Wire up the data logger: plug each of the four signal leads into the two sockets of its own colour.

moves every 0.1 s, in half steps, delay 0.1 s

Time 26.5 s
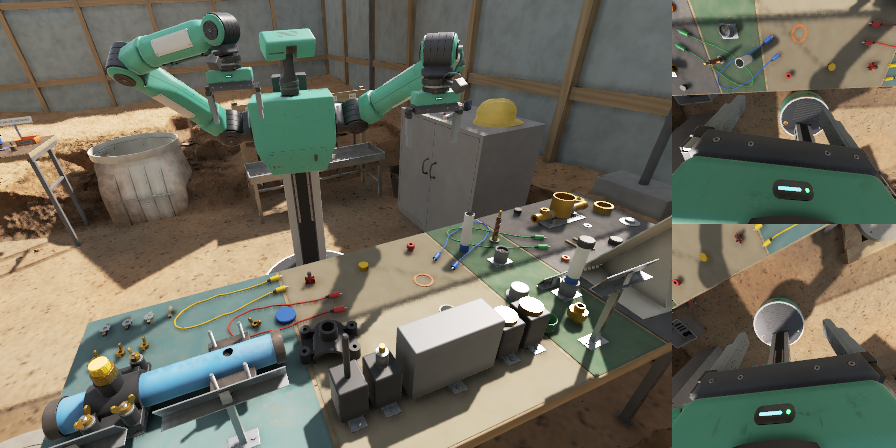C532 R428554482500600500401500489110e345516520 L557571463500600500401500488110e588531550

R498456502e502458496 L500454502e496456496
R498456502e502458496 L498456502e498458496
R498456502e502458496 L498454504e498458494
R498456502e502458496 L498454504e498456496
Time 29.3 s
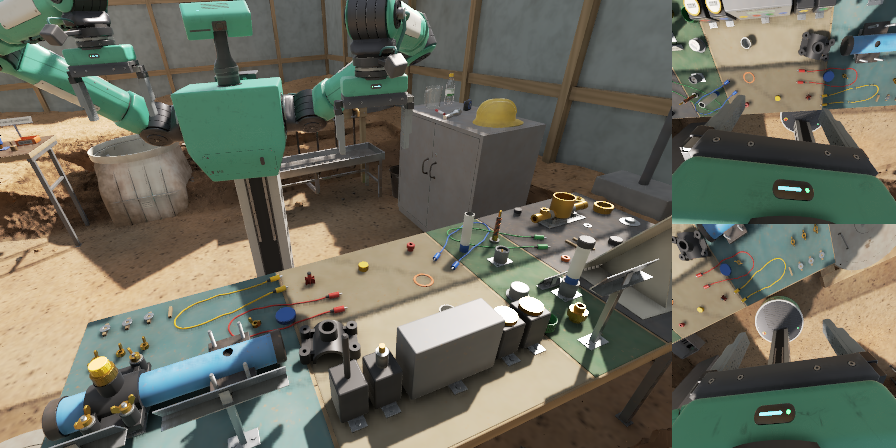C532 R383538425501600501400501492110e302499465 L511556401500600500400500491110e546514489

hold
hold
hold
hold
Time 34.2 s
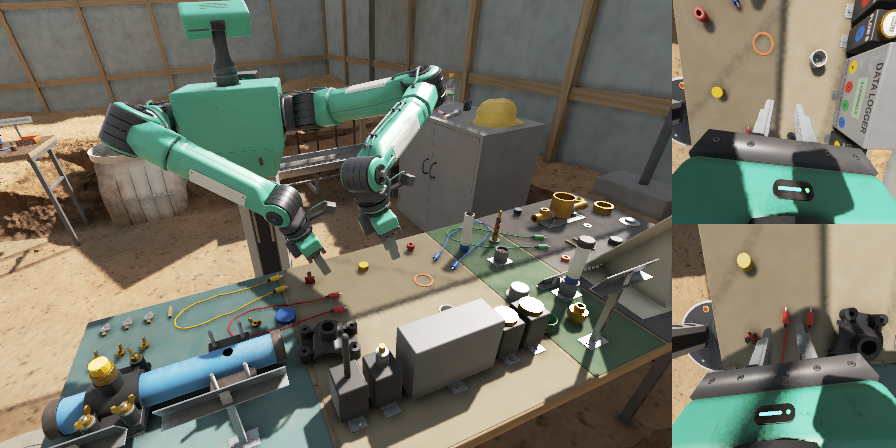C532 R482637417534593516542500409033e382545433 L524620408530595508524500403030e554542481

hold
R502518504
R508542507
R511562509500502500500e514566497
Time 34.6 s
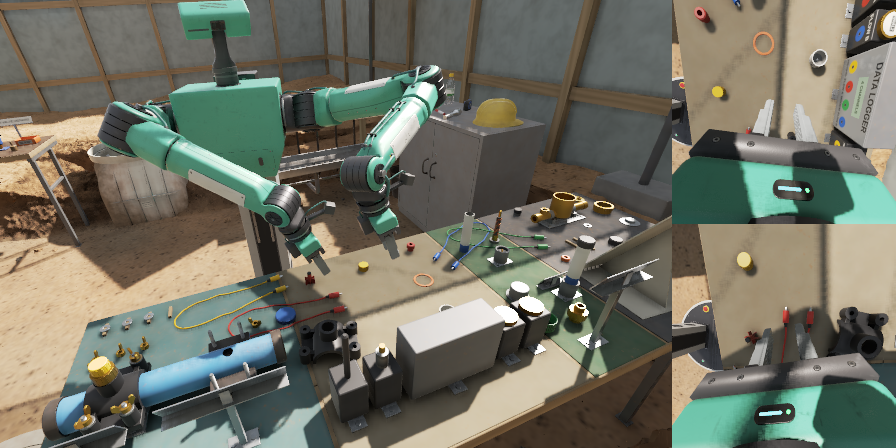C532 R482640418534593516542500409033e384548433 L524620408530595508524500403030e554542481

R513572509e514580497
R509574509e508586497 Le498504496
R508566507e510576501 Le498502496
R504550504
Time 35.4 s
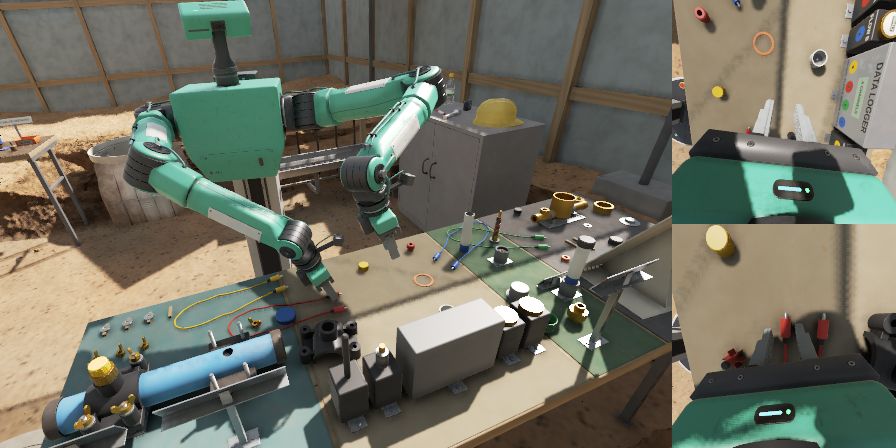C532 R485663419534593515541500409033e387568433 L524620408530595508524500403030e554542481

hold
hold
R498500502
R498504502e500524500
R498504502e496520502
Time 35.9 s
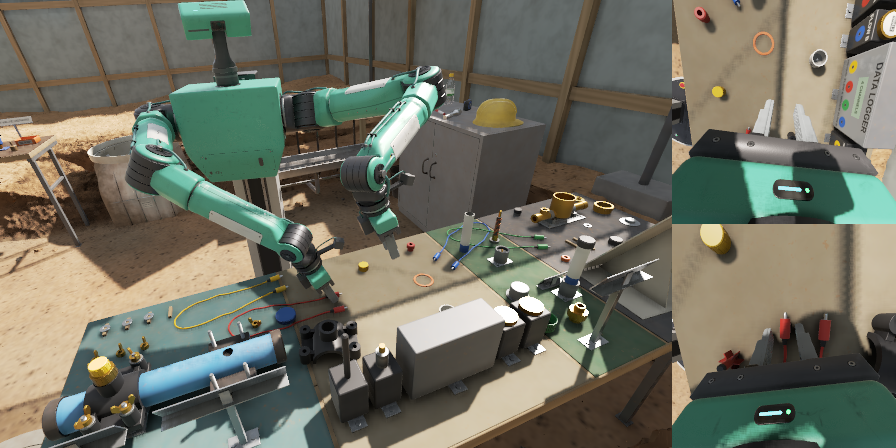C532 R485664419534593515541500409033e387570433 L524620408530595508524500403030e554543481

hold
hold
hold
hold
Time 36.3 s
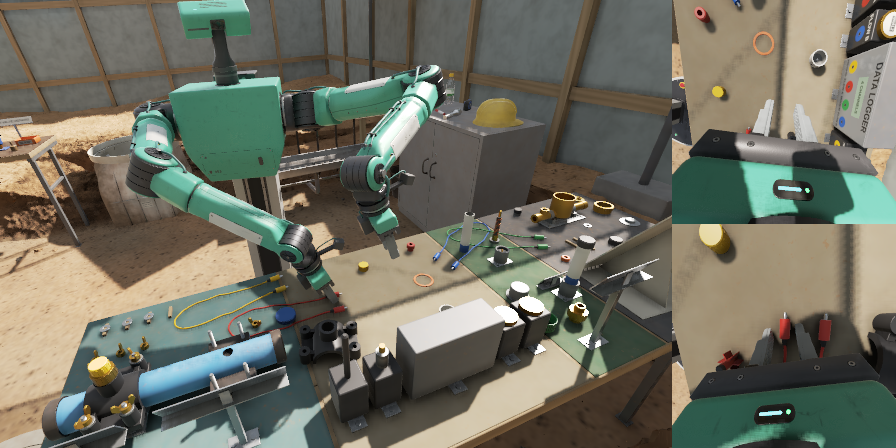C532 R485664419534593515541500409033e387570433 L524620408530595508524500403030e554542481

R502500504
R506500504
R506502504500500498500
R504504504
hold
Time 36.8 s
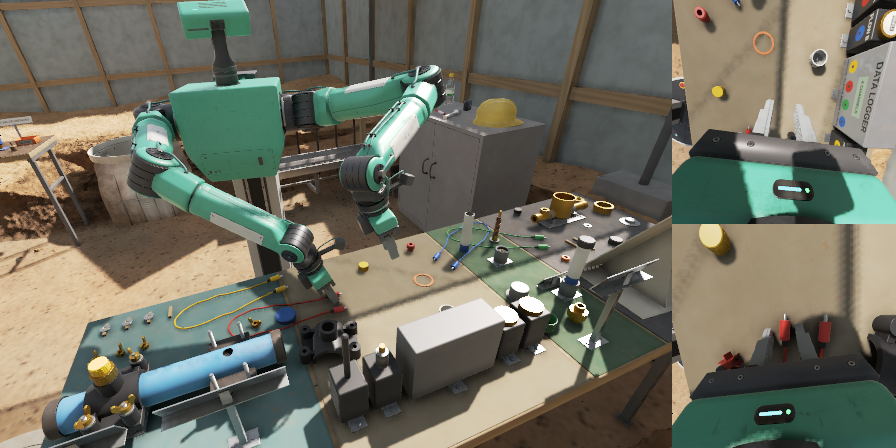C532 R486664419534593516541500409033e387571433 L524620408530595508524500403030e554542481

R502504504500500500467
hold
hold
hold
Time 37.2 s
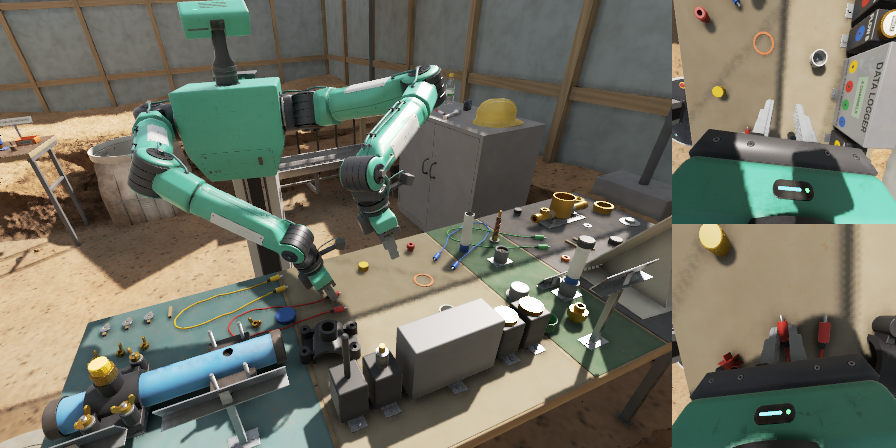C532 R486664419534593516541500409014e387571433 L524620408530595508524500403030e554542481

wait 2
R492482501
R482454501
R470420494 L496496502
R458402495 L492496503
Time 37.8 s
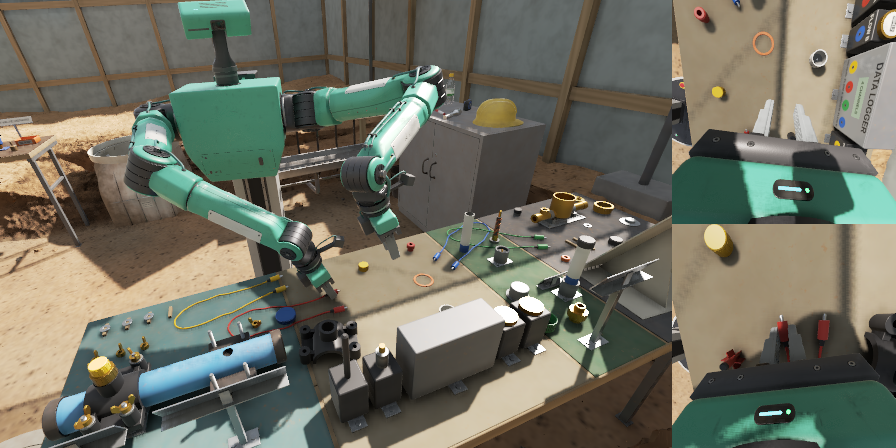C532 R485661419534593516541500409014e385567432 L525620408530595508524500403030e554542481

R444396496500498498500 L484498503
R434402500 L478502501
R422412503 L468504498
R411420506502500498500 L460506499
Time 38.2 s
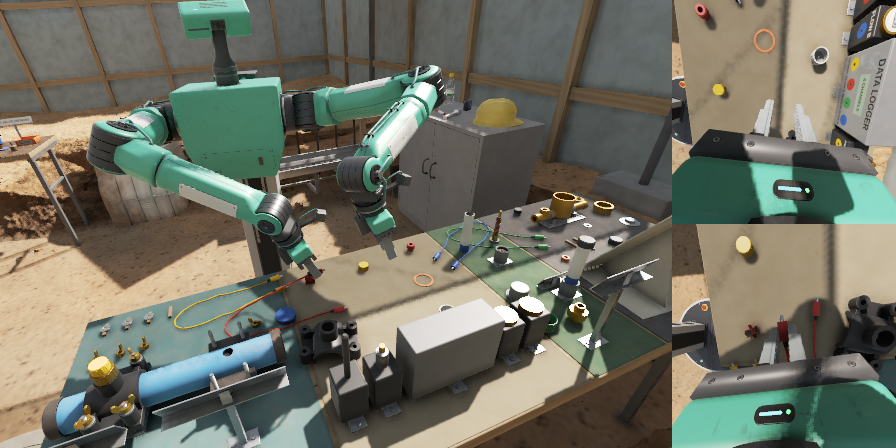C532 R473638418535592515542499409014e368548428 L521620407530595508524500403030e552542479

R405424508 L456508499
R403428508502500498500 L454508499
R403430510502498498500 L450508499
R403432510502498498500 L446512498e470500466
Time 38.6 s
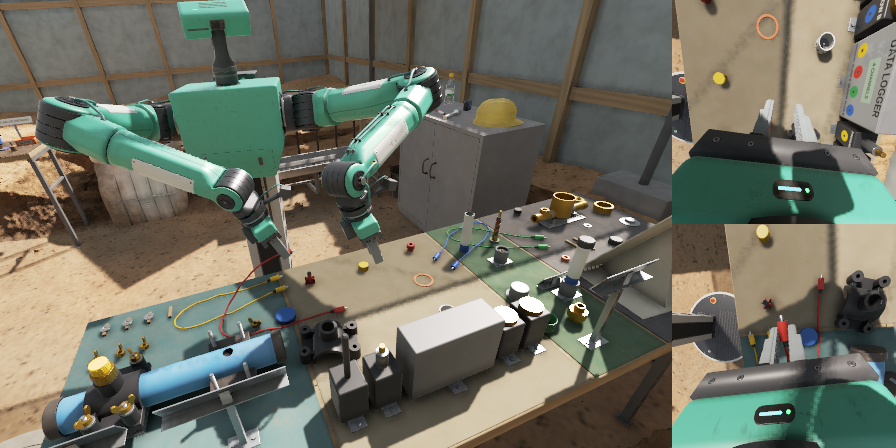C532 R456624419537592516541499409014e352538428 L514622407530595508524500403030e550543475

R411438508502500498500 L432526498e461506455
R425446507 L416540497e449512445
R452466505 L408552496
R476484504 L410556494
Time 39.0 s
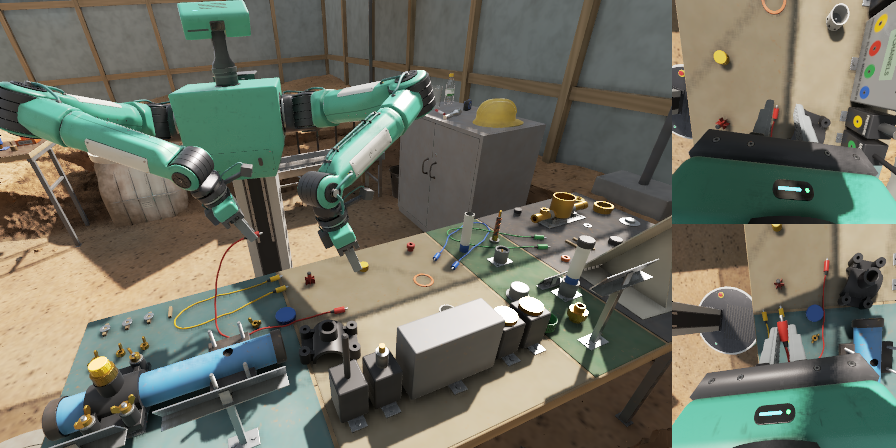C532 R438612420538591517541499409014e332531432 L500628406530595508524500403030e542544467

L426550495
L448536497
L472516500
L488502503498500500500
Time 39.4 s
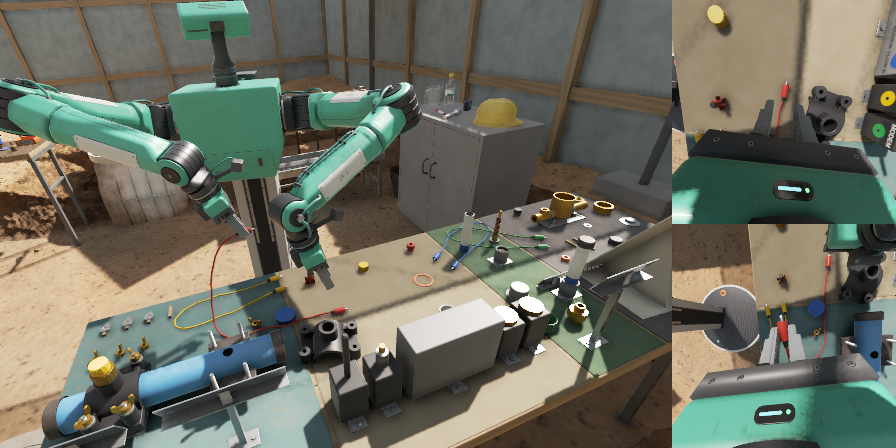C532 R435610421538591517542500409014e329530433 L484639404530595508524501403030e532549457

L498498504
hold
hold
hold
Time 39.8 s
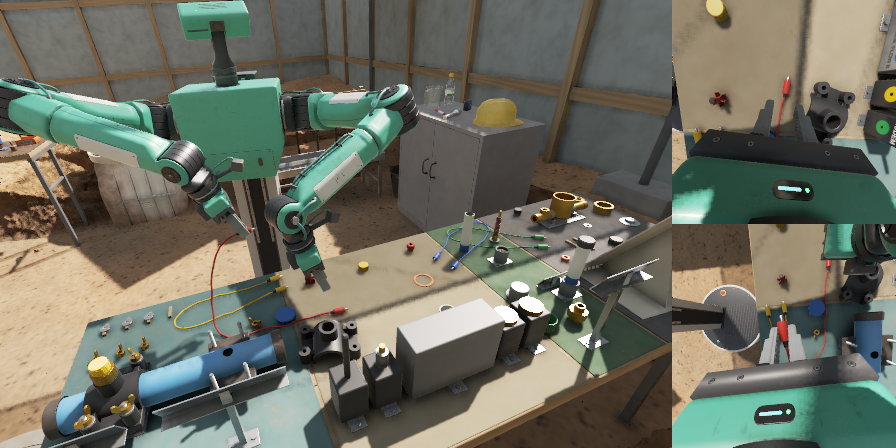C532 R435610421538591517542500409014e329530433 L483639405530595507524500403030e532549457

hold
hold
L500498502
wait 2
L500498502
hold
L500500502
L508518503
L518538503500502500500
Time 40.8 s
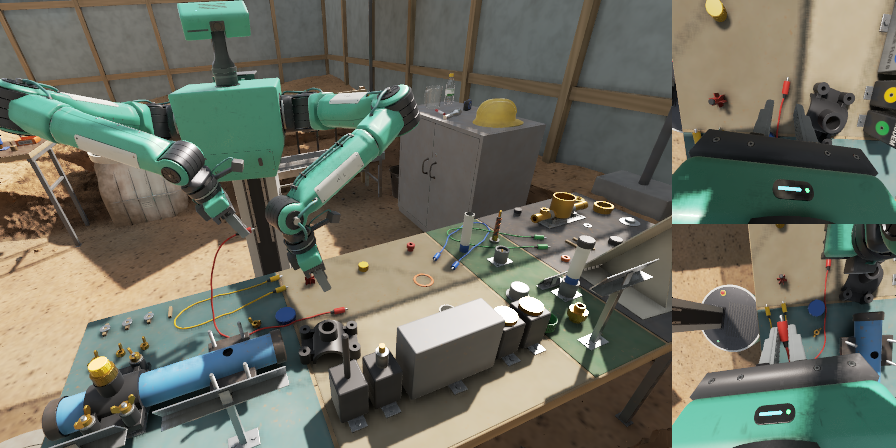C532 R435610421538591517542500409014e329530433 L483639404530595507524500403030e532550457

L526558504e506528500
L530570504500504500500e500532496
L526574504
L518568503
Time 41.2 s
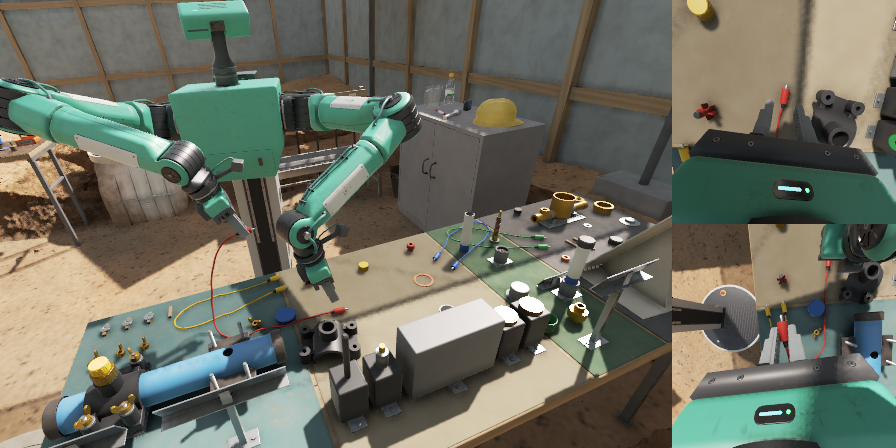C532 R436610421538591517542500409014e329530433 L488650405530595507523500403030e533555457

R498498502 L508550503
L502534502
L498522502
L498518502
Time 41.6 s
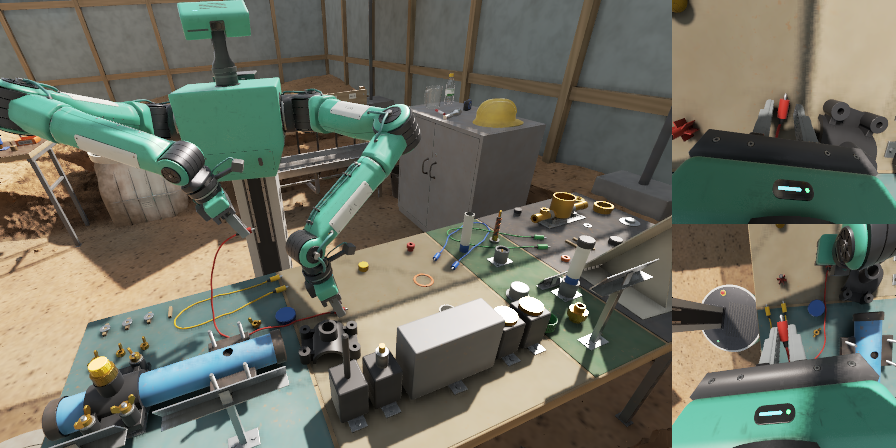C532 R435610421538591517542500409014e329530433 L491663405530595507522500402030e533562456

hold
L500510502500500500470
hold
hold
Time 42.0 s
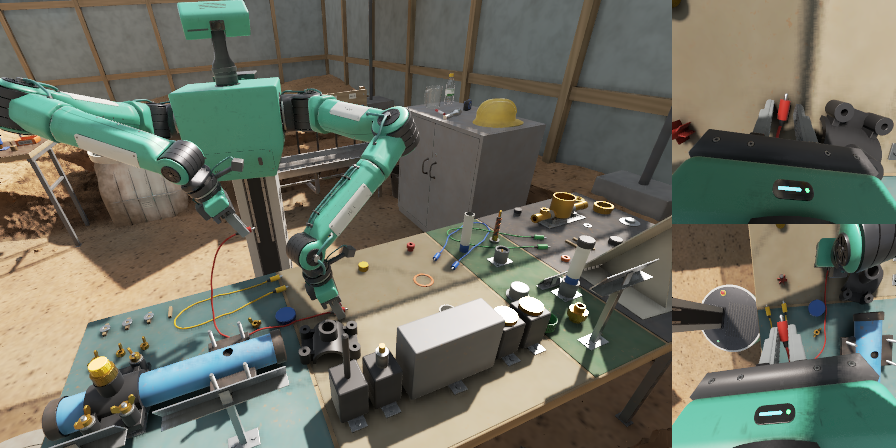C532 R435610421538591517542500409014e329530433 L491663405530595507522500402014e532562456

hold
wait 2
L492486499
L482460497e492476495
L468422492500498500500e490458495
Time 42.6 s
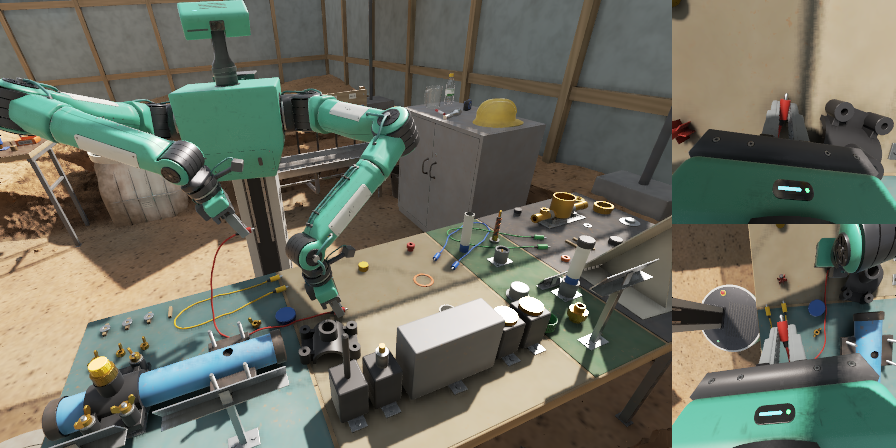C532 R435610421538591517541500409014e329530433 L490662405530595507522500402013e532560456

L458396491e483452491
R498494504 L447386483500498498500e469448484
R498494500 L440392472500498496500e455452477
R498490498 L432402460502498494500e438462468
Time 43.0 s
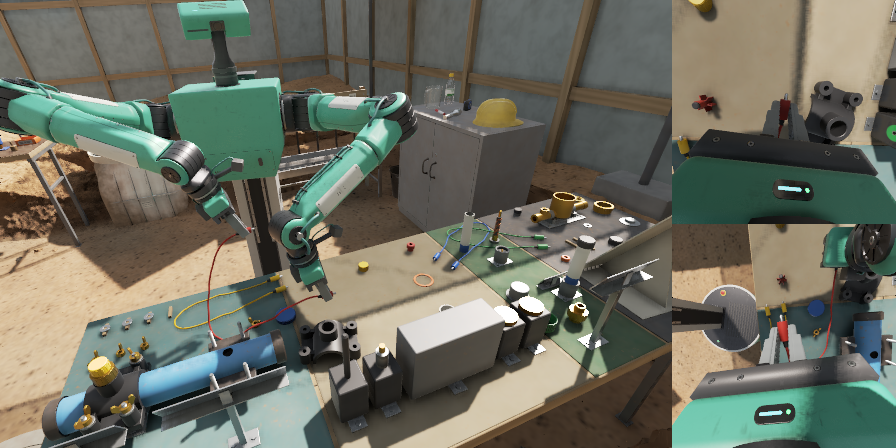C532 R436609421538591517542500409014e329530433 L481641401531595507523500403013e527550453

R500488496 L427408453502498494500e424466463
R500486496 L421412449503500492500e412468462
R500486498 L421414449501500492500e406472464
R500482498 L421416449501500492500e402476468
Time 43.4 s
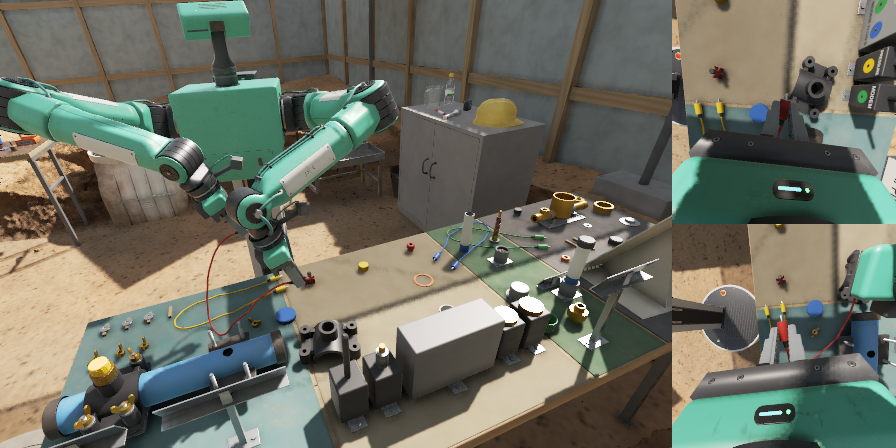C532 R436607419538591517542500409014e329529433 L466623391535593509524501403013e510542446

R500480498500498500500 L427412447500502494500e402478472
R498464502500492502500 L441404448500504496500e411476480
R493444510498484504500 L461396451500508500500e430470491
R487416517495472508500 L491390457498514506500
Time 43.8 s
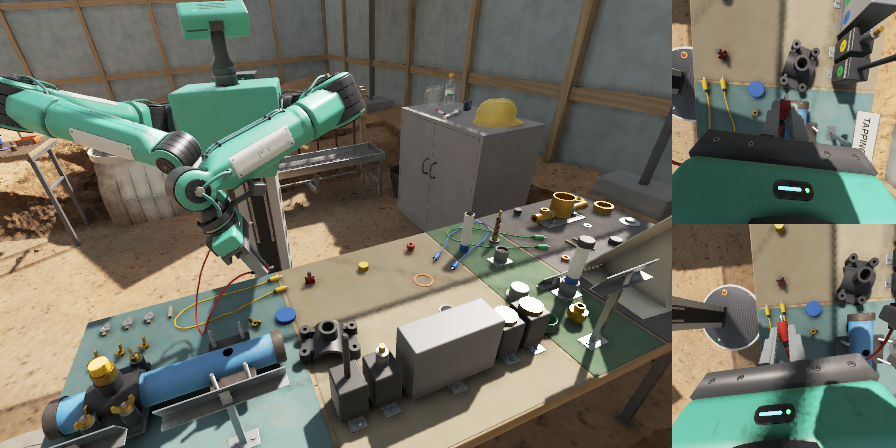C532 R435602419536591519545500411014e329526434 L452604380539592510523501403013e493536442

R482398523493458510500 L521386461497520508500
R480394527493438508500 L549390459497530508500
R476404527496418506500 L563400458500540506500e517466517
R472418522498406502500 L569420460500546504500e523472518
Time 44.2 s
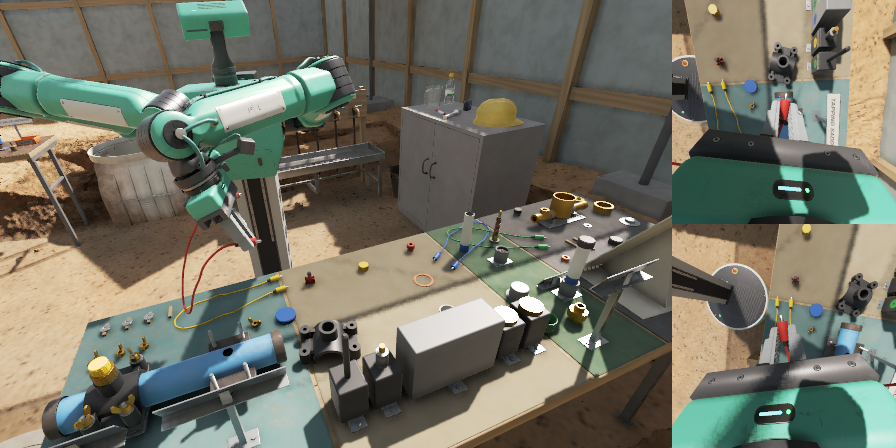C532 R431581423524594525574499432014e330521436 L457581371535594502505500400013e495528445

R471432518500398502500 L572432465500548502500e531478518
R471448512500396500500 L574448475500550500500
R474458506500394500500 L573456485500550500500
R474470498500394500500e546500495 L572468495500550500500
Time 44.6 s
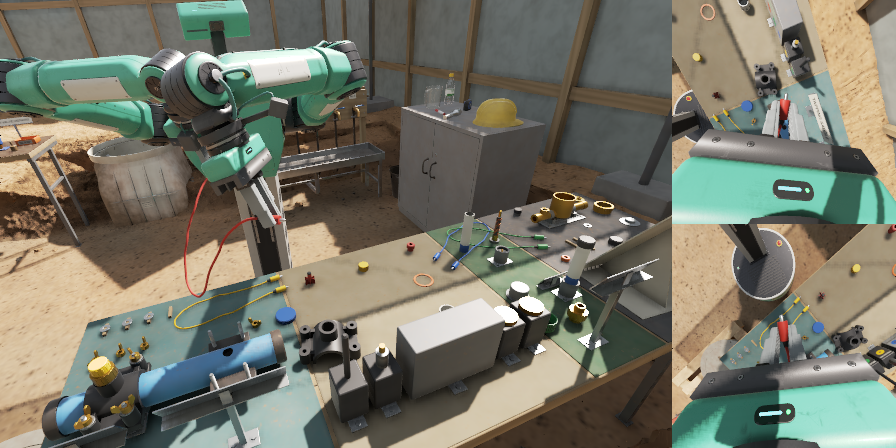C532 R426569426504594533599499489014e335521435 L470569364532594492475500403013e501524449

R478478495500396502500e547462515 L568476502498550500500
R483482487498396502500e550430533 L561482512500550500500
R489482479498396500500e551424541 L553482521500550500500
R498484472500396500500e550438539 L542482531500550500500
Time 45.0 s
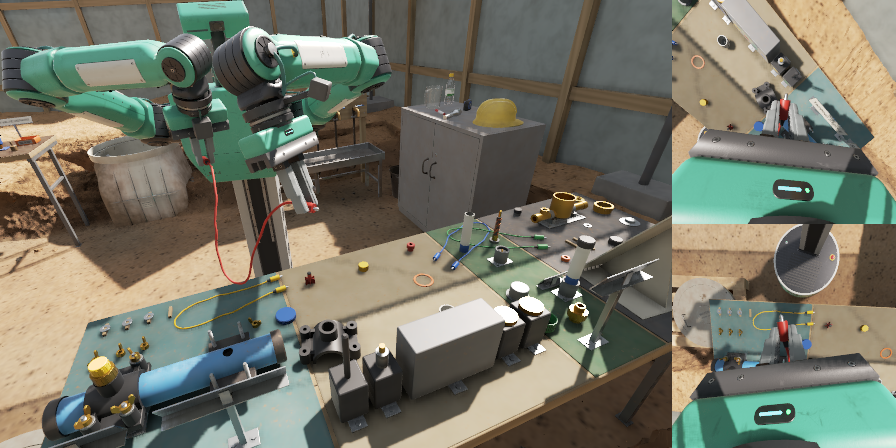C532 R421564424480594527580500561014e344514438 L484564363527594480442500419013e516523456

R504486464500396500500e546456531 L532486536500550500500
R513490459500396500500e540468525 L519488541500550500500
R517492453500394500500e533482516 L509490545500550500500
R521490453500394504500e524498504 L501490546498550498500
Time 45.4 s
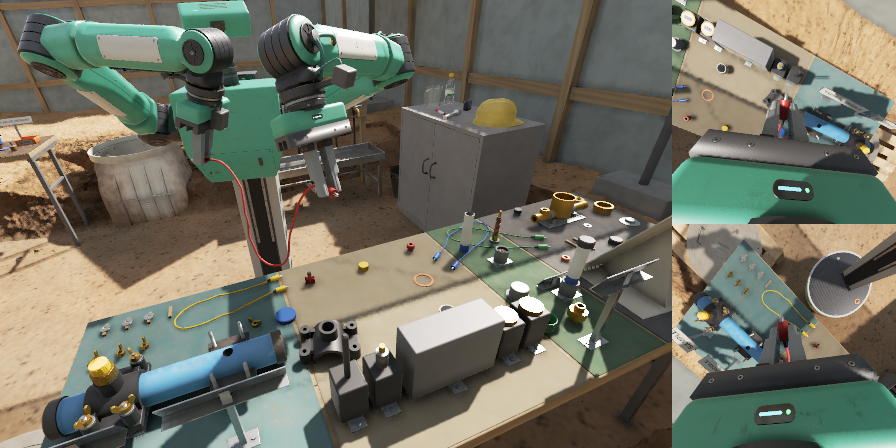C532 R423561415466594503508500600014e355502446 L492561371517594470414500449013e533524467

R525490454498394506500e514510493 L495490546494550498500
R527492456496396506500e505512490 L489490543492550497500
R529494456493396508500e495512492 L487492541492548499500
R531492458491398507500e487512489 L484492537490548499500
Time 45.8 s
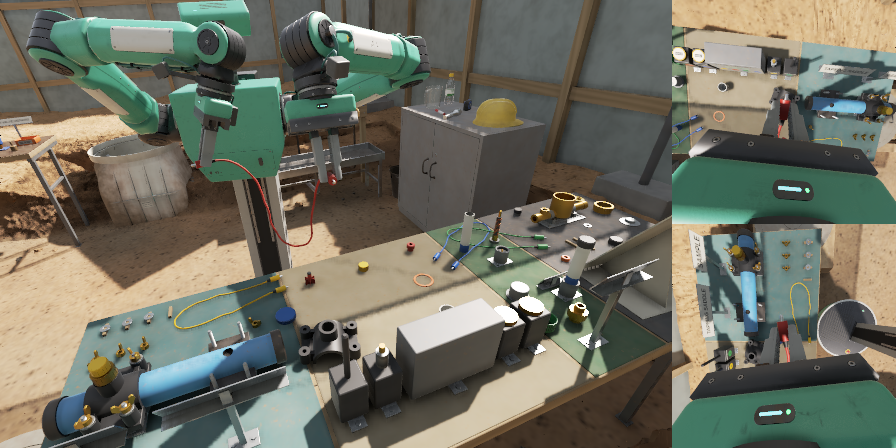C532 R429560405470592476437500578014e356504445 L492559380507592462401500483013e544526476

R533492462490404507500e479516487 L484492535488546499500
R526492470492422503500e477514488 L484494527490538501500
R519496479494444502500 L487494521494526502500
R509496489496470500500 L491496511496514500500
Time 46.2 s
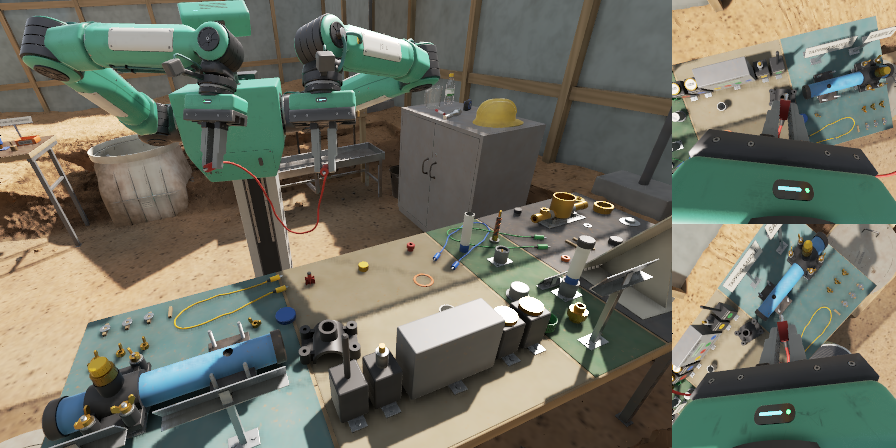C532 R435559398486589457405500531014e353505444 L489558386495589455401500511013e549529482

R502500498498488500500
R498498502
hold
hold
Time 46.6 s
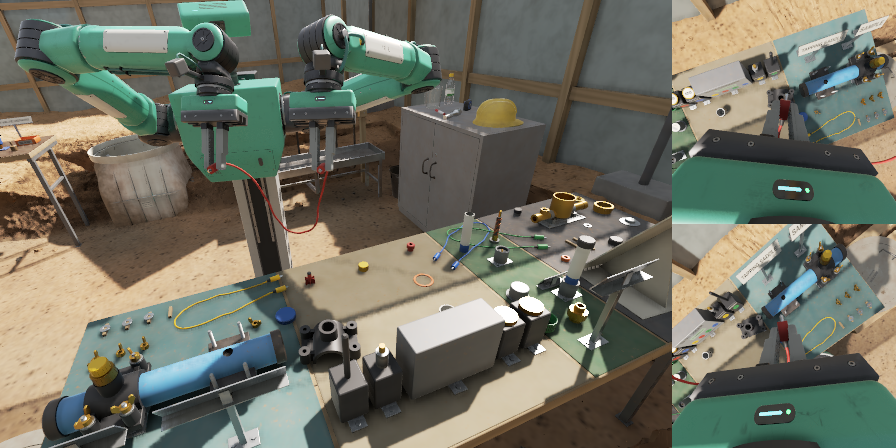C532 R437558396492589454401500517014e351506443 L488558387492589454401500517013e551530483

hold
B501501504
B503503515
B507505530
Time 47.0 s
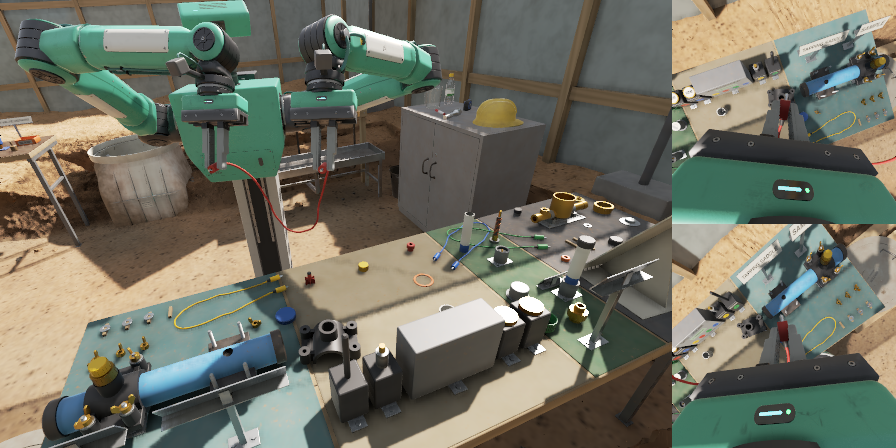C532 R439558396493589454401501516014e353506442 L491558388493589454401501515013e552530485

B510508544
B512510556
B513512566
B515514573
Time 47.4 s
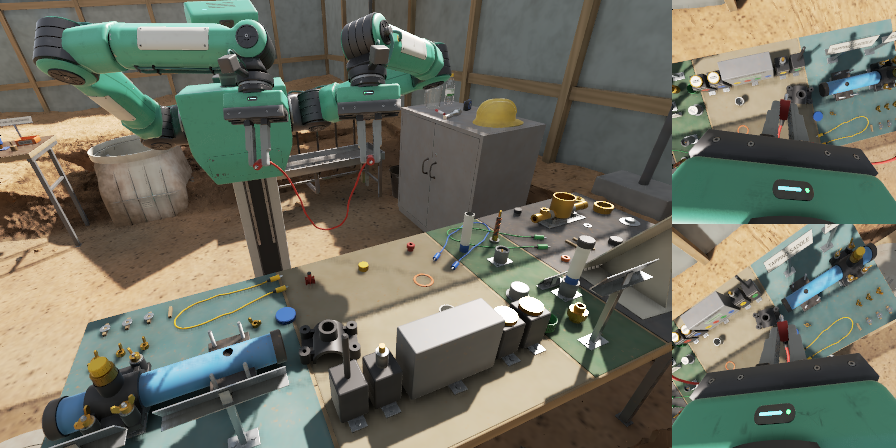C532 R467559398500589454400500500014e375506430 L520558398500589454400500500013e565530503

R498496506 B516515575
B515514573
B514513570
B513511563
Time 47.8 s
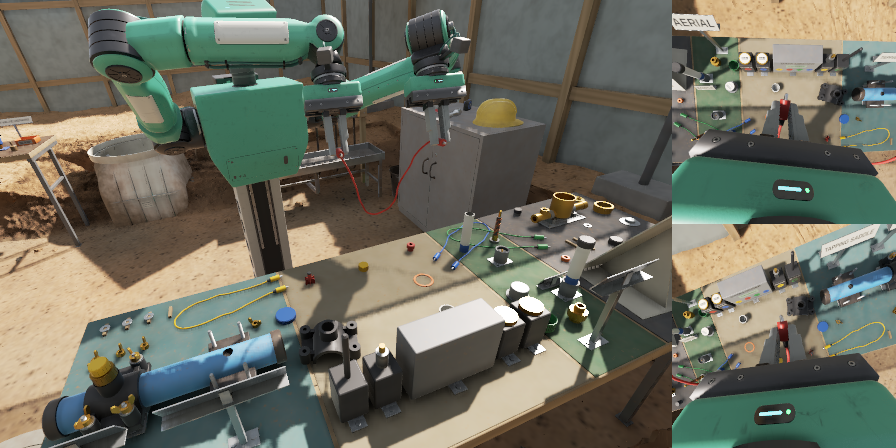C532 R501559407508589455402500482014e400506422 L552558417509589454402500481013e575530525

B511510553
B508507540
B506505525
hold
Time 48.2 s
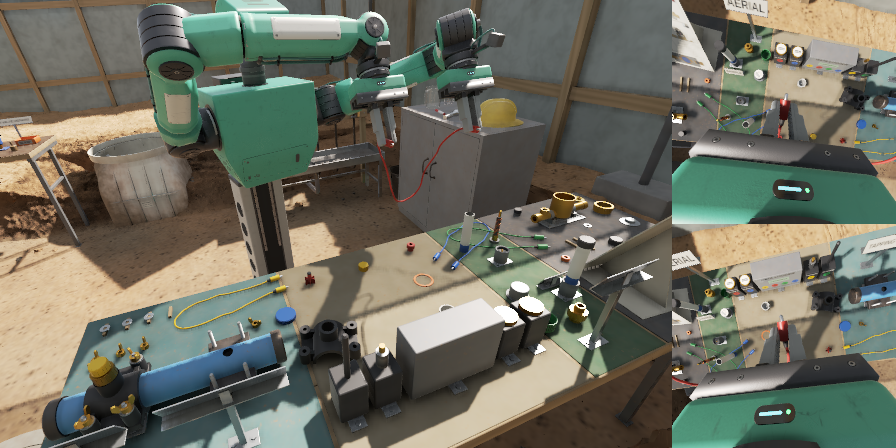C532 R525558419515589456406500467014e426506417 L574558436515588456406500467013e582530549

hold
hold
hold
hold
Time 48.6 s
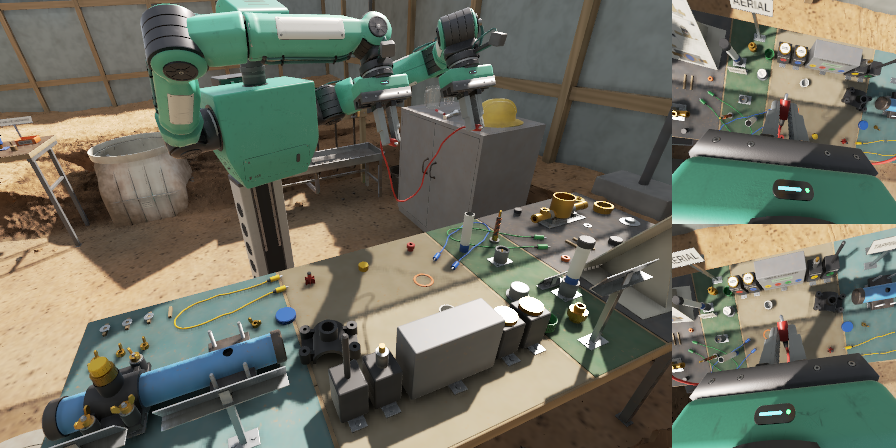C532 R524558418516589456406500467014e427506417 L574558435516589456406501467013e582530549

hold
hold
hold
hold
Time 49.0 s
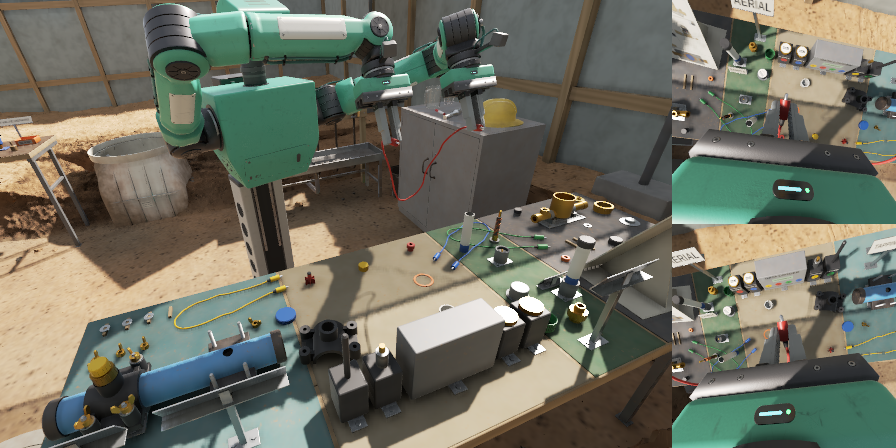C532 R525559418515589456406500467014e427506417 L574558436516589456406500467013e582530550

hold
hold
hold
hold
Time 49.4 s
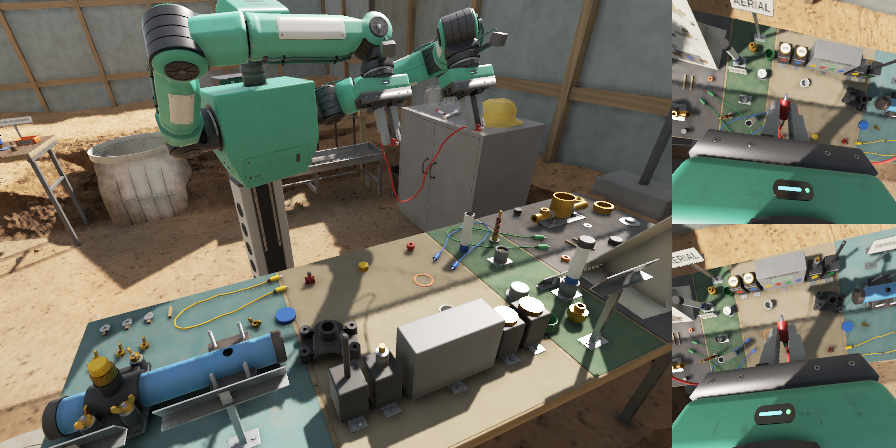C532 R525558418515589456406500467014e427506417 L574558436516589456406500467013e582530549

R505520490502500500500 L501518490504500500500
R513544479504500500500 L504544476508500503500
R526570466506500502500 L509572460512500505500
R533586460508500503500 L513586451512500505500
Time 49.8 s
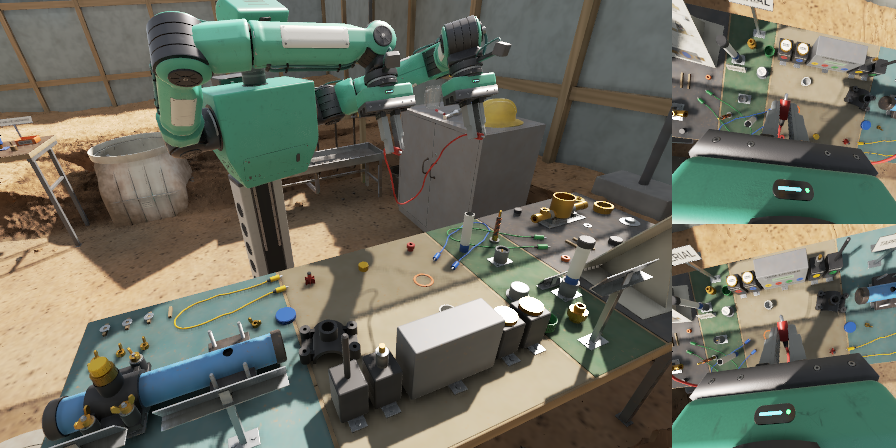C532 R527564416515589458406500467014e428509416 L575564432514590459406500467013e582532546

R535596456508500503500 L515596449514500505500e494526433
R535598456506500500500 L515598451514500503500e492530431
R529598460504500500500 L511598455512500503500e492536433
R524600464504500500500 L511602459508500503500e492540437
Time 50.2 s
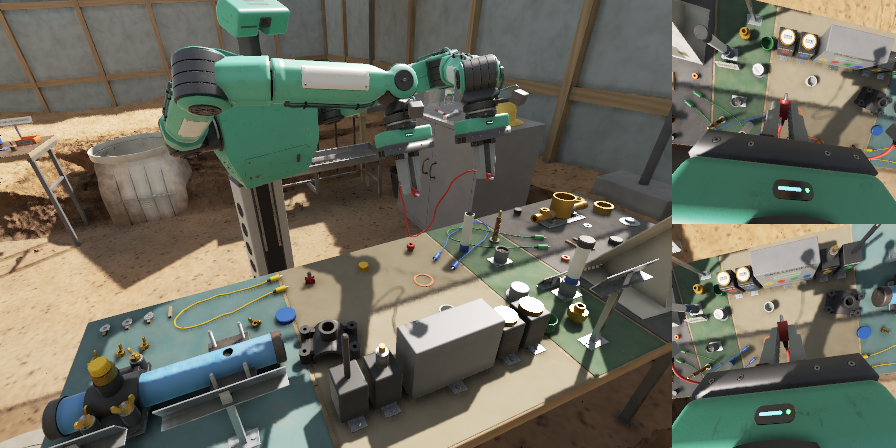C532 R536588405513592463405500467014e437525412 L579588420511595470406500467013e581539531

R518604465 L511604461504500502500
R516606467 L510606465502500500500
R512606465 L510608465
R510604463 L508604462e487554449
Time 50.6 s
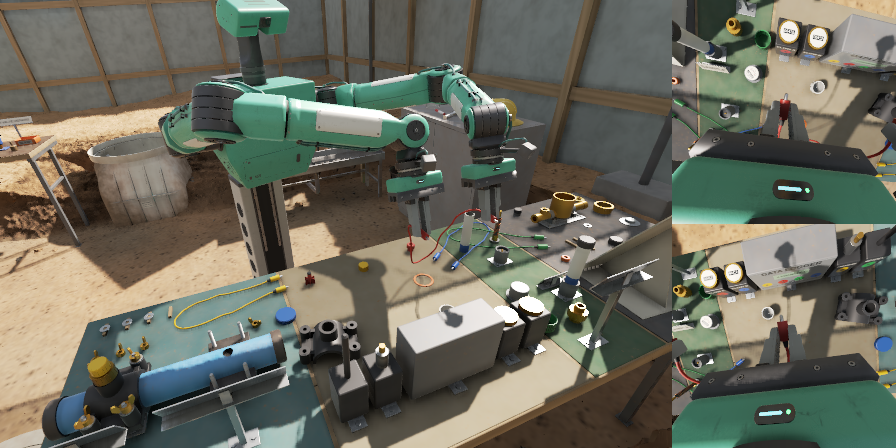C532 R540611398512593464405500467014e442539410 L582611412510596472406500467013e580549521

R513602455 L511602457e480552441
R515600451500498498500 L513600451e474560436
R515600451 L515600451e470568434
R515598455500500498500 L513598457e466566436
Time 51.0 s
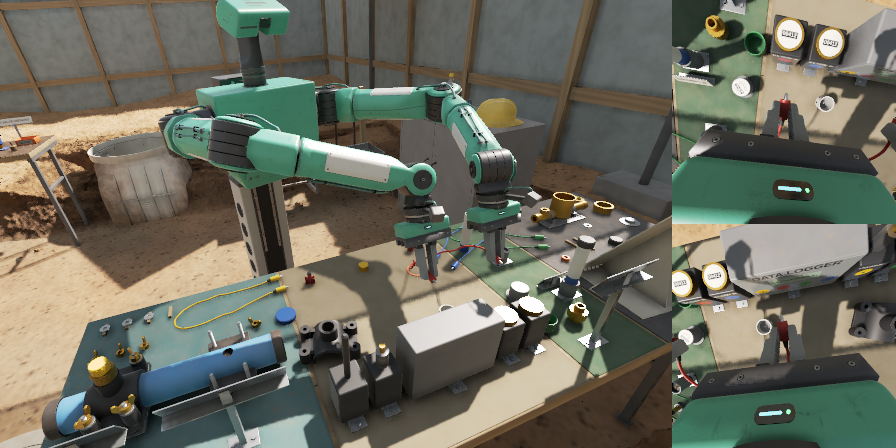C532 R543633388512593465406500467014e447554410 L586633402509596473406500467013e575561510

R512592465 L510590467e467562448
R508576476 L506574476e469552454
R503554486 L503552484e474542466
R501530492 L499530492
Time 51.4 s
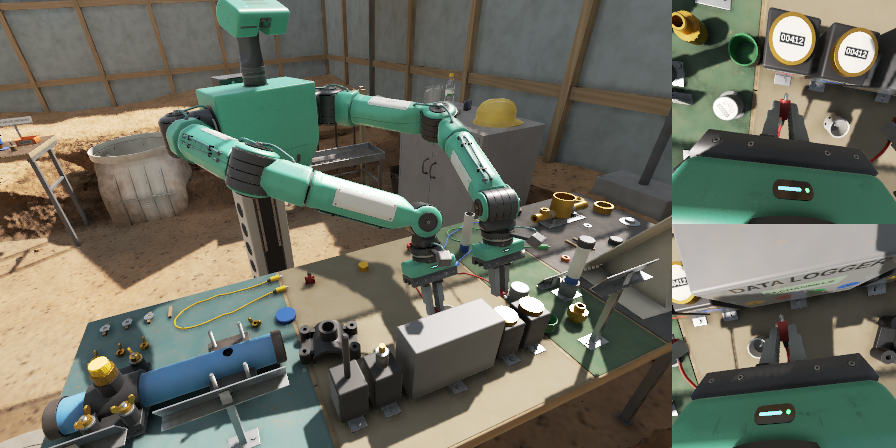C532 R545649382512593465406500467014e451565412 L588648396510596472406500467013e571570503

R496522496 L498522498
R498514498 L498512496
R498510500 L498508498
hold
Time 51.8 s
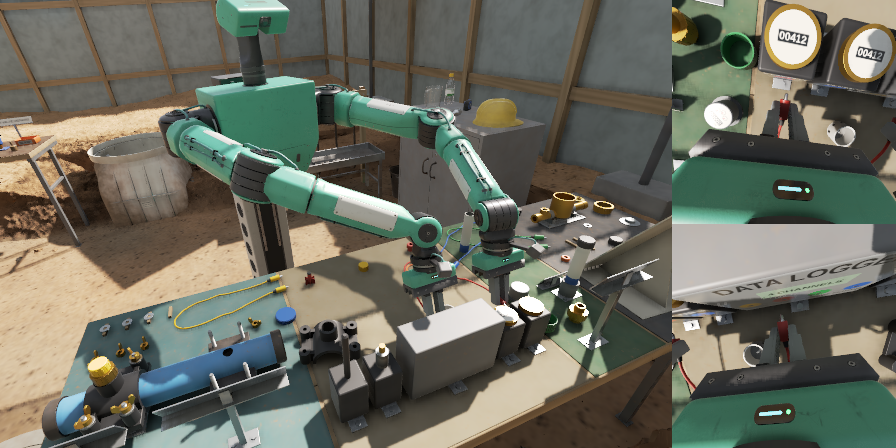C532 R545654381512593464406500467014e452569414 L588653395510596472406500467013e569573500

hold
hold
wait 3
R495496492502500500500 L504494498502500500500
R493496484 L509492493504500500500
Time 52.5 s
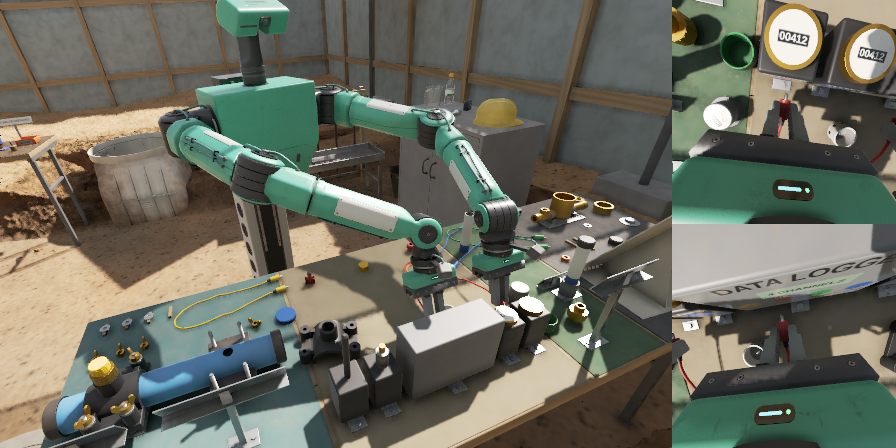C532 R546654381512593465406500467014e452570414 L588653395510596472406500467013e568574499

R493496480 L509492489
R495498482 L507494486502500500500
R497496484500502500500 L505494490
R501498490 L501496490
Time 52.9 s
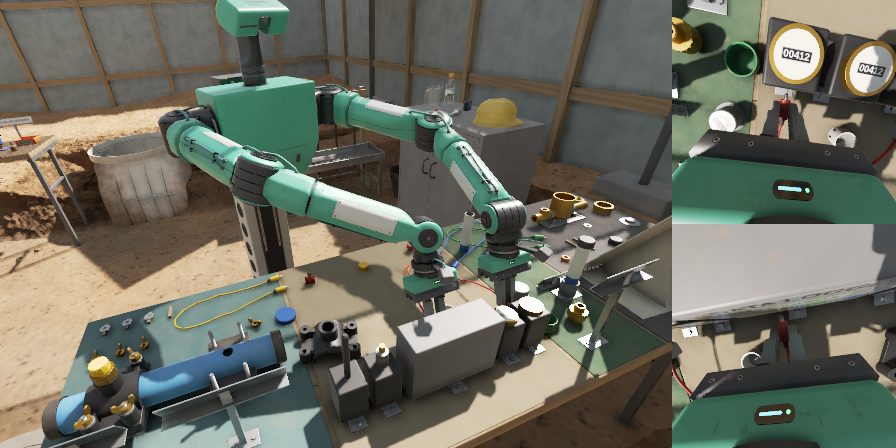C532 R545654376512593465406500467014e452571414 L591652393509596474406500467013e565575495

R501498492 L501498492
R501498492 L500498494
R501498492 L498496494
R501498492 L498498494
